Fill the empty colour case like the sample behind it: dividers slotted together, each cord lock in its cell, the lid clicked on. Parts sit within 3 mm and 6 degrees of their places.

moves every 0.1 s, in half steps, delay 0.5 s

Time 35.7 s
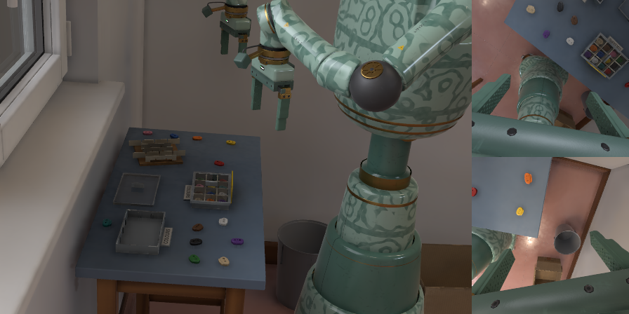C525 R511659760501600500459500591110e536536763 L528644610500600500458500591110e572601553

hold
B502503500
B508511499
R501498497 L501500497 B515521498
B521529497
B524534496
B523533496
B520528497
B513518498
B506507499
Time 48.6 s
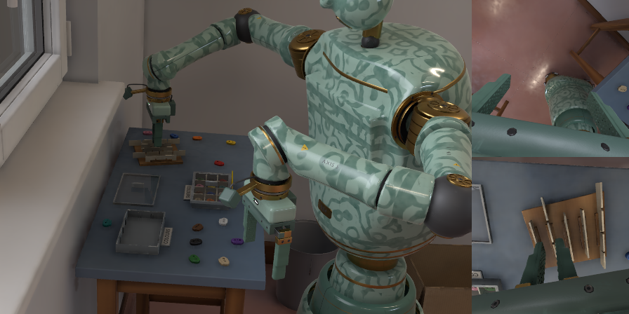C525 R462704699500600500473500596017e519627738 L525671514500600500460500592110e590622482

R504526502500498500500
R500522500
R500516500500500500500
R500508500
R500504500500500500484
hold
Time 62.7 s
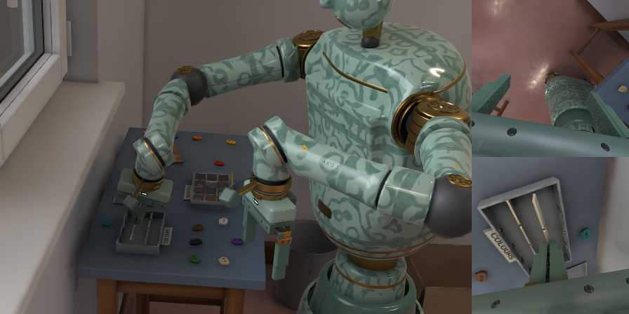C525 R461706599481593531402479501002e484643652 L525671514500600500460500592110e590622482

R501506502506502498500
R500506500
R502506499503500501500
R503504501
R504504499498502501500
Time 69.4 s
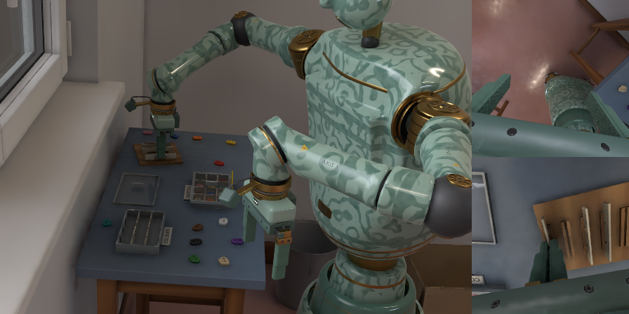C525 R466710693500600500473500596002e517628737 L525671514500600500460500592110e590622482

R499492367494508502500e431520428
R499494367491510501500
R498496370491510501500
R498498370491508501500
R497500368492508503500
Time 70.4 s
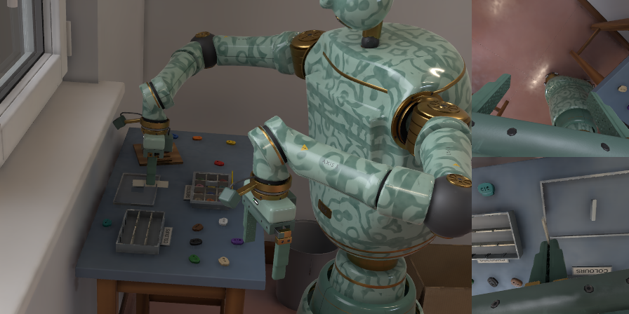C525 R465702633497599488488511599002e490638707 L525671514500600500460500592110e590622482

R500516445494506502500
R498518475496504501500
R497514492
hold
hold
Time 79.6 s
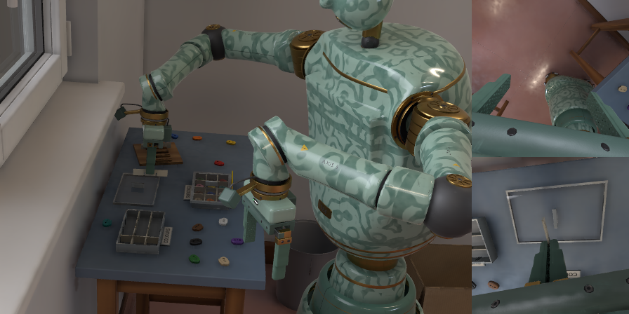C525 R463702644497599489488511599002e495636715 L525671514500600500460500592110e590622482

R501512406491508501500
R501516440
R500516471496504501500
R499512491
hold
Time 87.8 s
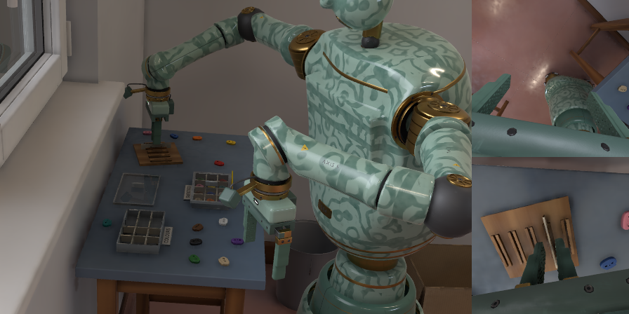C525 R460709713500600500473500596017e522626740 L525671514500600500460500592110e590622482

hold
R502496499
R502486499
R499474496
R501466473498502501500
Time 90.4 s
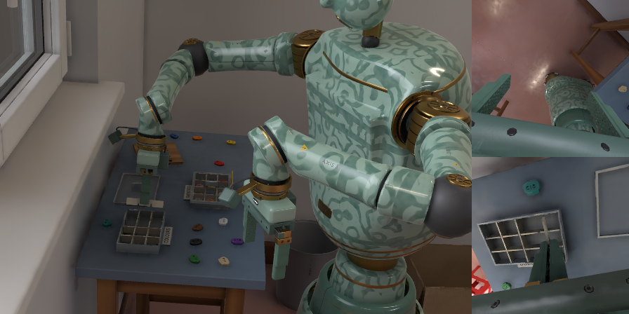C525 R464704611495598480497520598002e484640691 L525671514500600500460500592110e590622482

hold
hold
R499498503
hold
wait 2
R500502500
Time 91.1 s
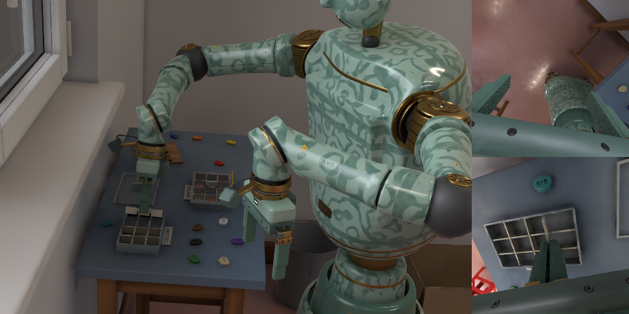C525 R464706609494598480498520598002e484641690 L525671514500600500460500592110e590622482

R500506500
R500510500499500498500
R501510502
R503506501
R506504501
R504506499499500496500
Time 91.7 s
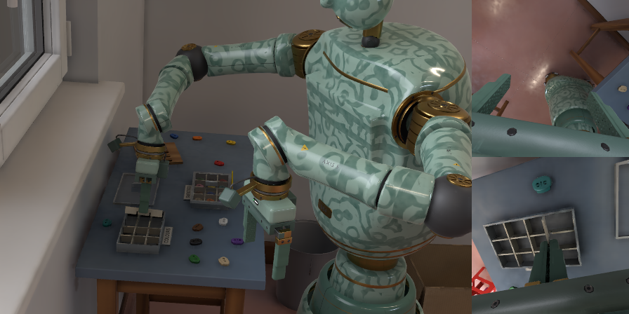C525 R464707610494598480498520598002e484641690 L525671514500600500460500592110e590622482

R503508501500500488500
R500506500
R498504501501498497500
R499502503500496500500
R501502504500494500500
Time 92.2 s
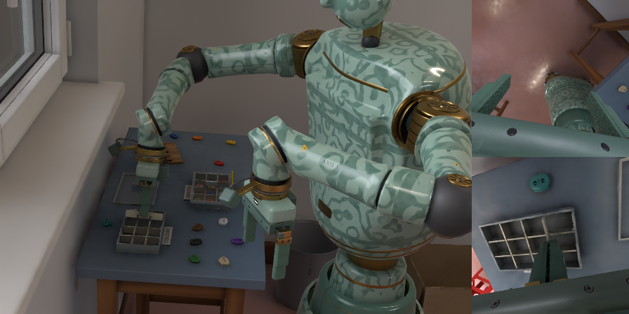C525 R464709610495598479499521598002e484642690 L525671514500600500460500592110e590622482

R500502507502498499500
R499502506504504499500
R499502503507508500500
R500500500509510499500
R501500497512508500500
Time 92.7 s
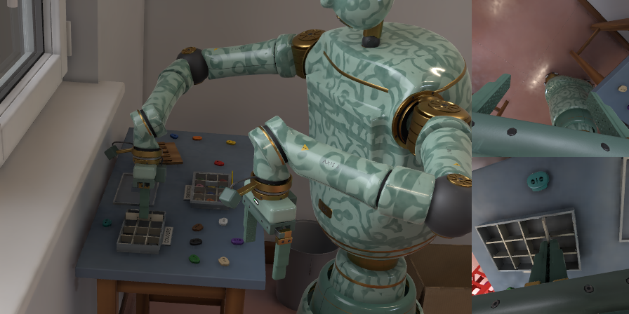C525 R464710610500598479498521598002e484643690 L525671514500600500460500592110e590622482

R501500494514502500500
R501500494514494500500
R501502494514490500500
R502506499514494500500
R501506502512500500500
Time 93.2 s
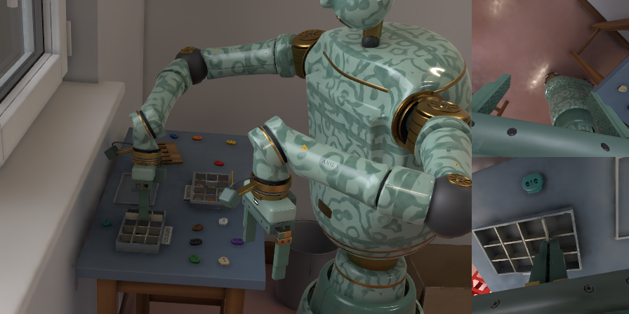C525 R464710610500599484503516599002e484642688 L525671514500600500460500592110e590622482

R501508502507502500500
R501510502
hold
R500502500
R500500500
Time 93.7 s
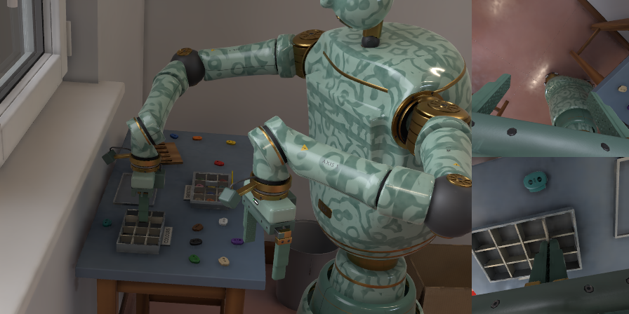C525 R464712609500600498499502600002e482640680 L525671514500600500460500592110e590622482

hold
R500500500500500500512
hold
hold
hold
R503496501
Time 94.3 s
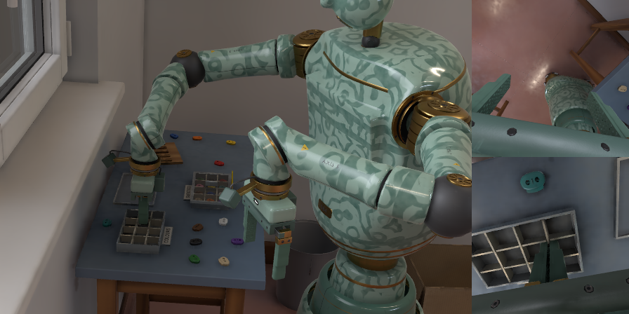C525 R464713609500600500500500600002e482641678 L525671514500600500460500592110e590622482

R503486501
R506474498500498500521
R533472485500488500500
R567476468500476500500
R595486455500466500500
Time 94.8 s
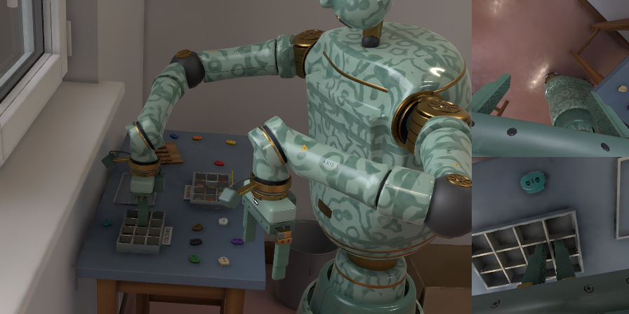C525 R464713609500600500500500600014e482641678 L525671514500600500460500592110e590622482

R609496448500464500500
R602508452500468500500
R586514460500472500500
R556520475500480500500
R526522488500488500500
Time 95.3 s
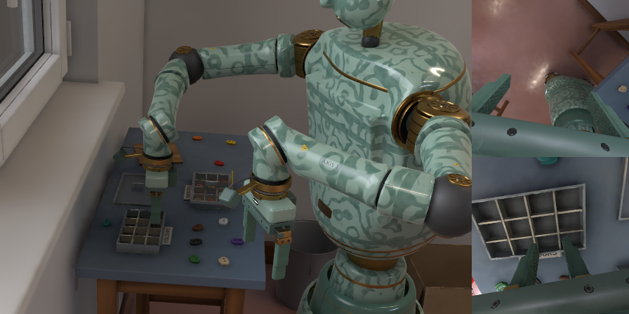C525 R474707605500600500488500599035e481638676 L525671514500600500460500592110e590622482

R508514497
hold
hold
hold
R497508502500494500500
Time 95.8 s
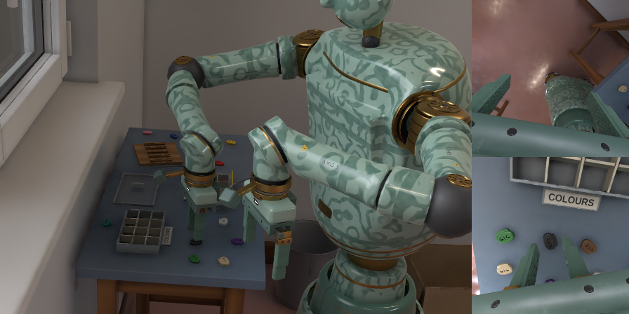C525 R495711595500600500463500593035e481641665 L525671514500600500460500592110e590622482

R495514503500490500500
R497514502500492500500
R498510501
R500506500
R501502502500500500466
R501500502
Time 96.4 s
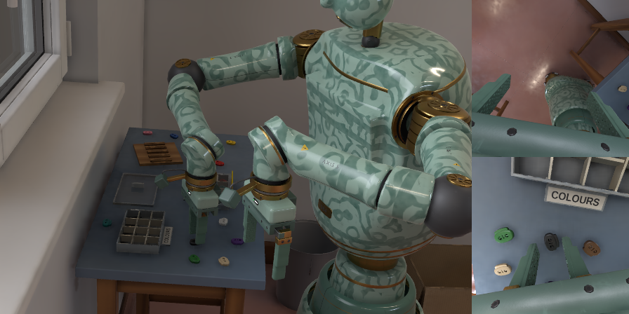C525 R495713595500600500460500592035e482643664 L525671514500600500460500592110e590622482

hold
hold
R500498500
R500488500500498500500
R497478499500492500500
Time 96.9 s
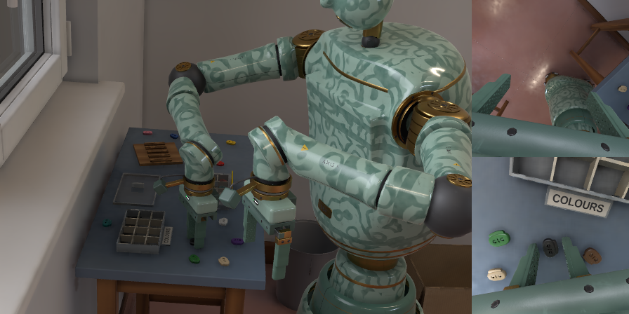C525 R495715595500600500457500590029e482645665 L525671514500600500460500592110e590622482

R482468495500474500500
R462464489500454500500
R436468482500434500500
R418478477501422502500
R413488476501416502500
R415496477501418502500
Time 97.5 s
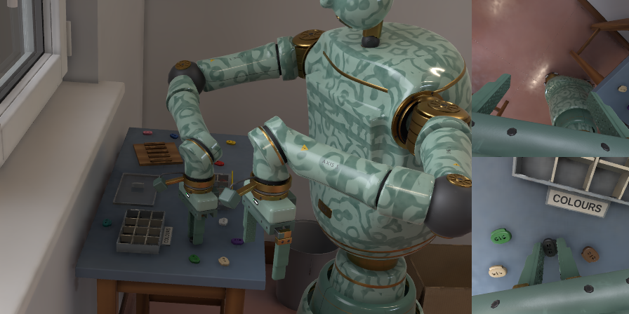C525 R494713595500600500455500589020e482643665 L525671514500600500460500592110e590622482

R427502481499426503500
R442508485499438503500
R466514491499458503500
R485516495498478501500
R496510498498492501500
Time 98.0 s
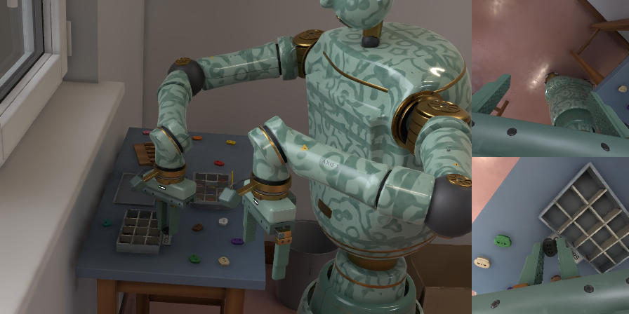C525 R477706590501600500412500547020e482642661 L525671514500600500460500592110e590622482

hold
R501500502
hold
R501500502500498500500
R502502499
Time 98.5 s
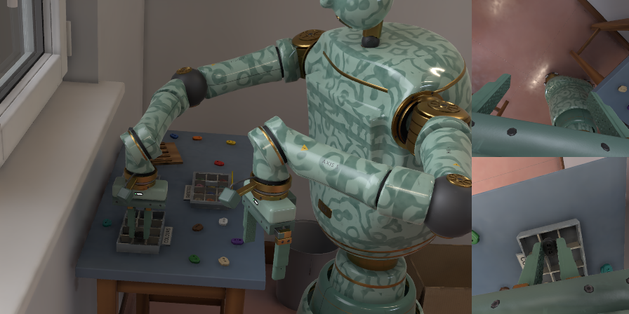C525 R464709586500600500400500501020e484646656 L525671514500600500460500592110e590622482

R502502499
R502502499499500498500
R502502499499500498514
hold
hold
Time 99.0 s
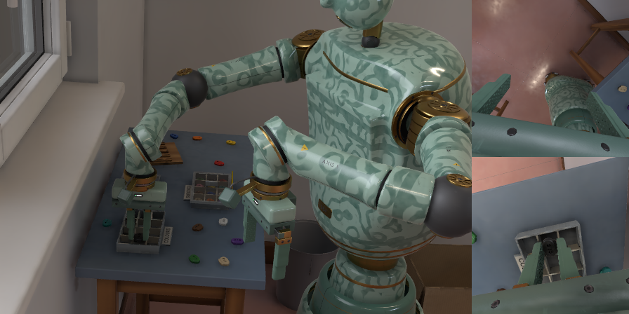C525 R464710586500600500400500499020e484646656 L525671514500600500460500592110e590622482

R501498502
R501496502
R501490502500502500500
R508482504500504500500
R528478520500512500500
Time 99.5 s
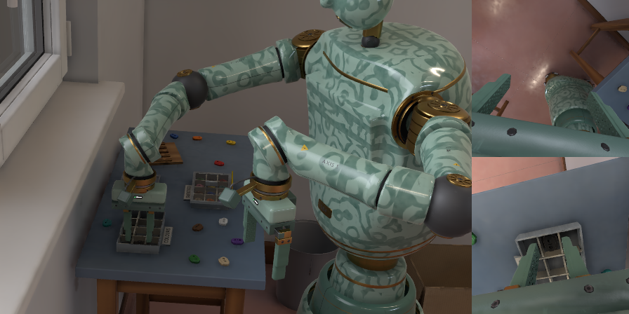C525 R464711586501600499400501500034e484646655 L525671514500600500460500592110e590622482

R546482537501520502500
R566488553500524500500
R582494563502528499500
R591500569502530499500
R590508568502530499500
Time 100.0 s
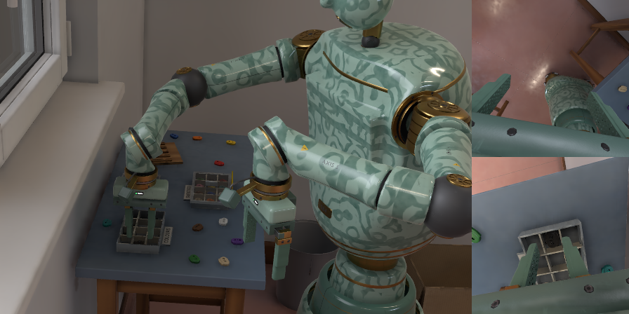C525 R466708587501600499400501502034e484645656 L525671514500600500460500592110e590622482

R576518558501528497500
R558524545501522497500
R534524526502514499500
R514522510
R506514501500502500500
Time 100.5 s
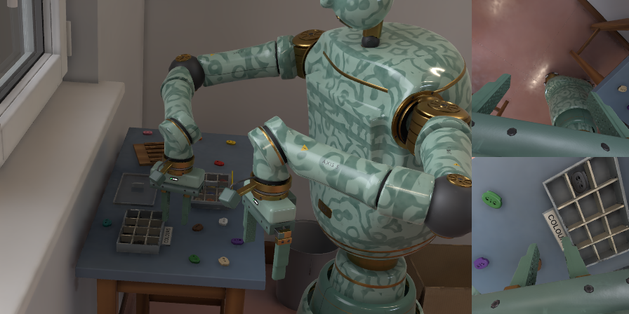C525 R487706604499600500404499529034e482642676 L525671514500600501460500592110e590622482

R503504501
hold
hold
R500500500500510500500
R498500501500520500500
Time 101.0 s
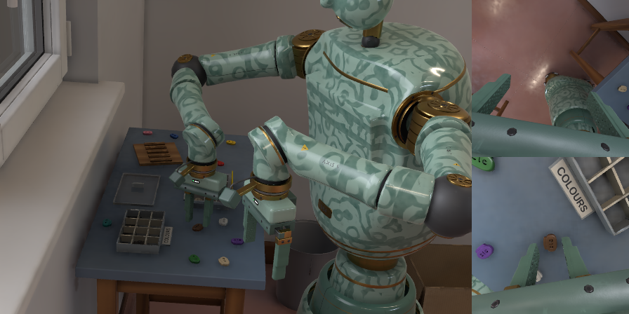C525 R495712610500600500408500539034e483645680 L525671514500600500460500592110e590622482

R498506501500524500500
R501512502500522500500
R501514502500512500500
R500512500
hold
R501502502500500500466
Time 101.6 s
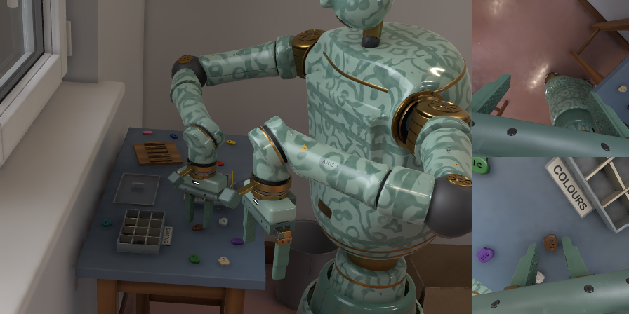C525 R495712610500600500411500546034e483645681 L525671514500600500460500592110e590622482

R501500502
hold
hold
R502498499
R502492499500496500500
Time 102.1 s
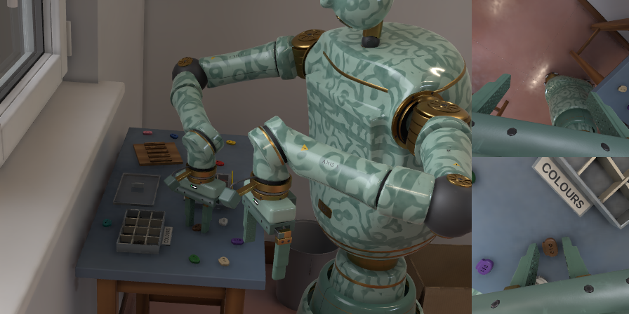C525 R495715610500600500416500555034e483646680 L525671514500600500460500592110e590622482

R500482500500490500500
R496478501500468500500
R493478500500442500500e501500504
R486480497500418500500
R481484496500406500500
R477486494501398502500
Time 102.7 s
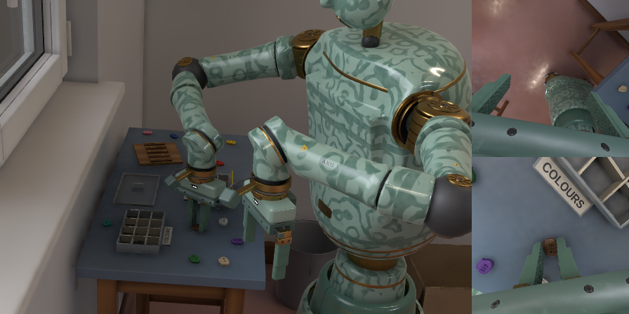C525 R495715610500600500416500554020e483646680 L525671514500600500460500592110e590622482

R478488495501394502500
R475490495501394502500
R475494495500396500500
R475494495500394500500
R474494493501394502500
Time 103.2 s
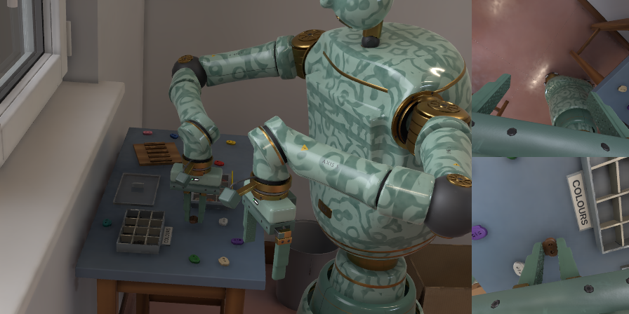C525 R492710609500600500400500500020e483645681 L525671514500600500460500592110e590622482

R474496493501394502500e506518494
R475498495500396500500
R475498495498394501500
R474498493498394501500
R474498493501392502500
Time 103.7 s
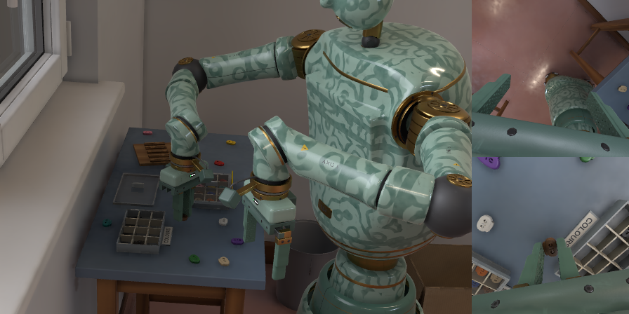C525 R486707608501600500445500417020e484647680 L525671514500600500460500592110e590622482

R475500495501394502500
R478502495500394500500
R481504496500400500500
R483506497499412503500
R489506498498428501500
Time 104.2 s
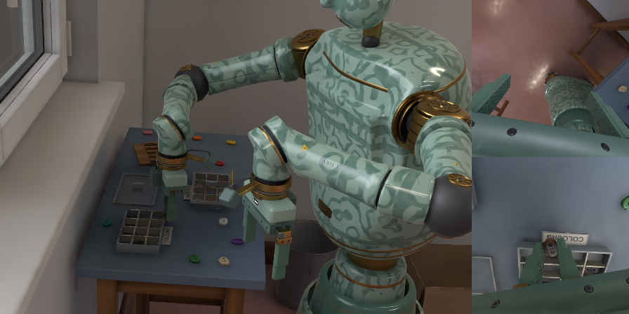C525 R478707606500600500539500408020e485651678 L525671514500600500460500592110e590622482

R494508499500452500500
R498508501500474500500
hold
hold
R500500500
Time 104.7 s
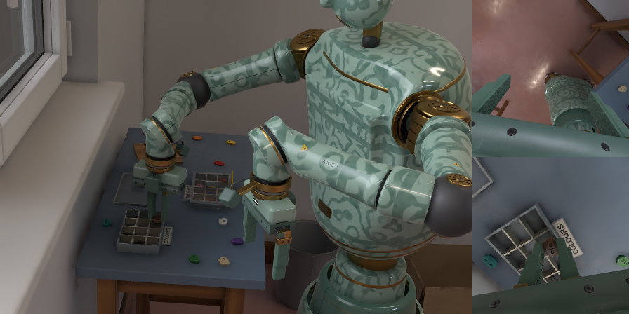C525 R472708605500600500597500476020e486655676 L525671514500600500460500592110e590622482

hold
hold
R502498503500498500500
hold
R502500503
R501502502
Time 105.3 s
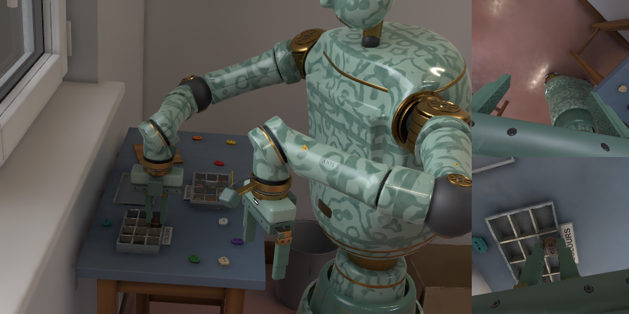C525 R472710605500600500600500500020e487656676 L525671514500600500460500592110e590622482

R501502502
R500500500500500500514
R500500500
hold
hold
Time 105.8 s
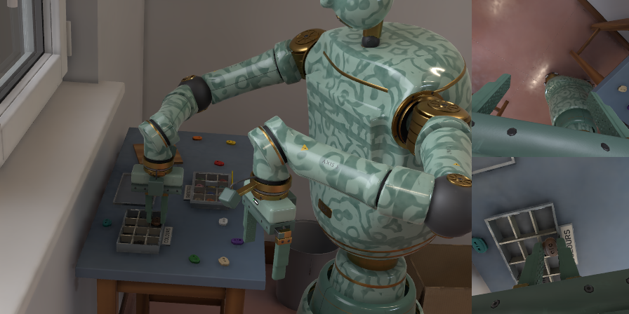C525 R472710605500600500600500501020e487657676 L525671514500600500460500592110e590622482

R503496501
R505488497500496500500
R510480489500492500500
R529478464500480500500
R551482440500468500500
R571492415500458500500
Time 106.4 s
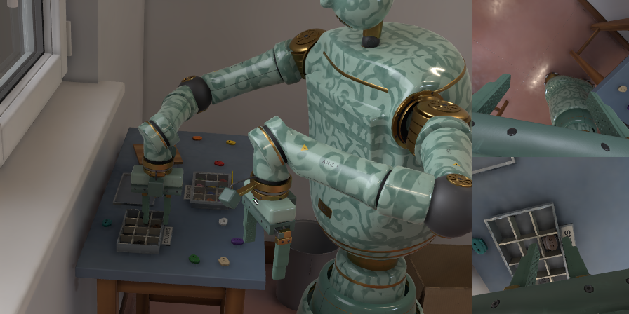C525 R472710605500600500600500501034e487657676 L525671514500600500460500592110e590622482

R581502404500454500500e515518406
R575512410500458500500e525524410
R562522426500464500500
R538526456498476501500
R517526482498486501500
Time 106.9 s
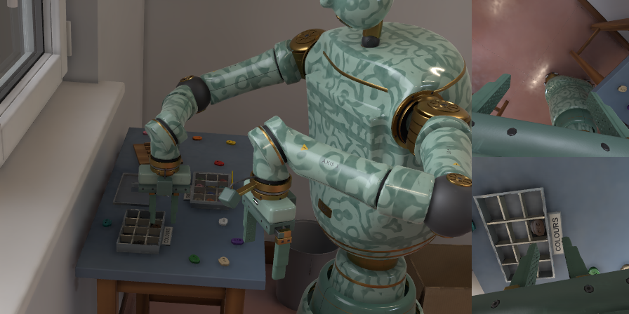C525 R478706598500600500599500515034e486655670 L525671514500600500460500592110e590622482

R505516497
hold
R500500500
hold
hold
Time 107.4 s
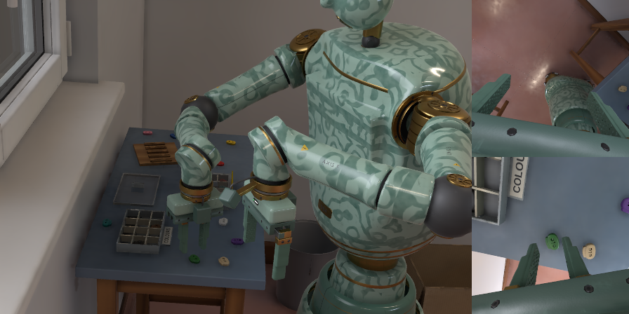C525 R495711577500600500587500549034e492661649 L525671514500600500460500592110e590622482

R501506504
R500512507
R501514504
R501512502
hold
R500502500500500500466
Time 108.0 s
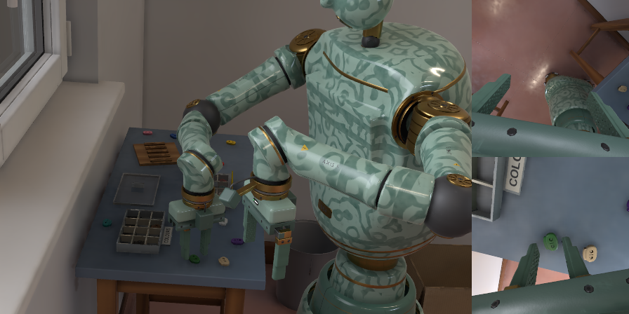C525 R495712577500600500587500550034e493662649 L525671514500600500460500592110e590622482

hold
hold
hold
R501498502
R501490502
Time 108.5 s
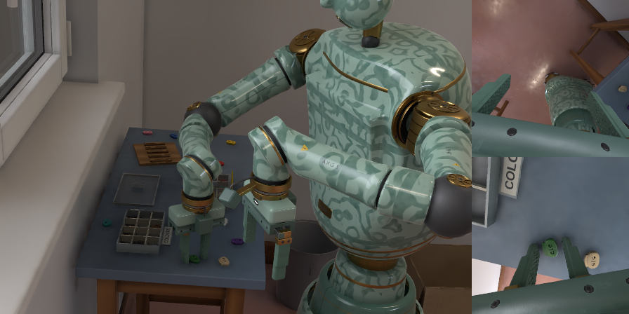C525 R495715578500600500587500550034e494664650 L525671514500600500460500592110e590622482

R497478502501504502500
R479466509500516500500
R459462517500530500500
R431468526500542500500
R415482532500548500500
R422494530500546500500
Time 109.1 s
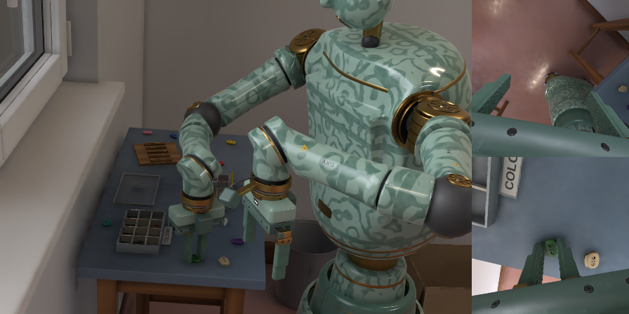C525 R495715578500600500587500550020e493663650 L525671514500600500460500592110e590622482

R435502526498540501500
R460510516498526501500
R484514508500514500500
R497508502501506502500
R500502500
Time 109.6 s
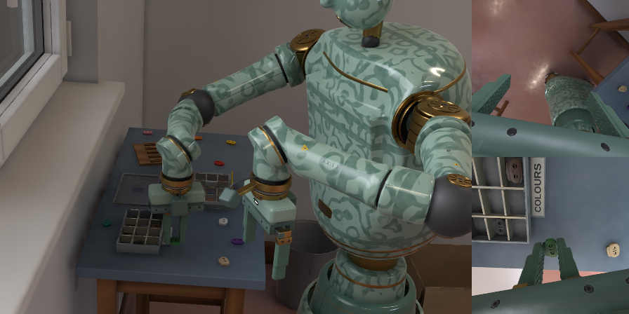C525 R479707583501600500598499518020e488656655 L525671514500600500460500592110e590622482

hold
hold
R501500502
R501502502
R501502502500498500500
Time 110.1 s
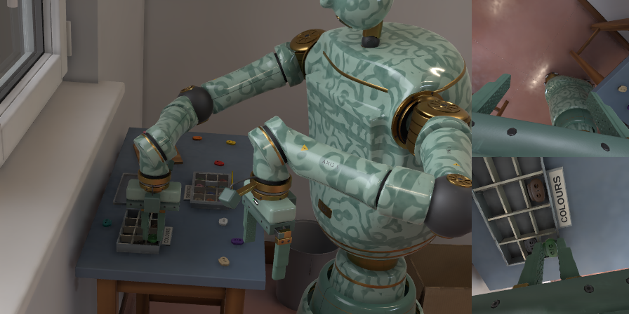C525 R472710586500600500600500500020e488657657 L525671514500600500460500592110e590622482

R501500502500498500514
hold
hold
R500500500
R500498500500502500508
R501492502500504500500
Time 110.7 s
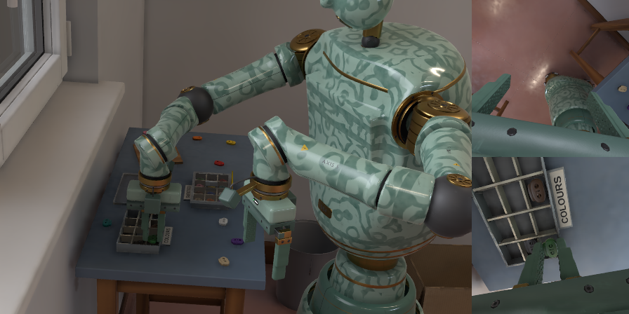C525 R472710587500600500600500501020e488657657 L525671514500600500460500592110e590622482

R505484504500510500500
R516480513499526503500
R531480525499544506500
R548484540499562506500
R561488553497574507500
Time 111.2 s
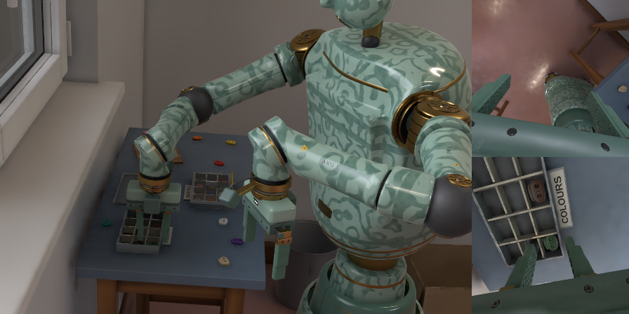C525 R472710587500600500600500500042e488657657 L525671514500600500460500592110e590622482

R570492559497578507500
R574496562494578506500
R575502563494578506500
R575506563494580506500
R574510562493580504500e503498537
